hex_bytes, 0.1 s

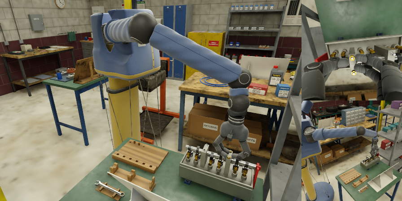R 344 588 692, 1 100 -1, -79 1 61, 12, tips 0 -18 158, 15 17 161, -15 17 160. Camera 763, -1 41 91, 100 2 0

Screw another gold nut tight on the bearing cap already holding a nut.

8038127FF8057FA56CEB4800800800800800800800800800
